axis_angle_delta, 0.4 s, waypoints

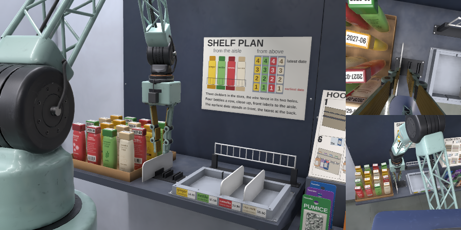R 717 161 110, 0 -2 -100, 0 -100 2, 24. Base. Camera -309 -500 453, 84 51 -18, 52 -86 2

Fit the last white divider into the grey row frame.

position: 0.1 1.3 -0.1; rotation: 1.00 -0.03 0.00 1.1
base: 0.0 0.0 0.0
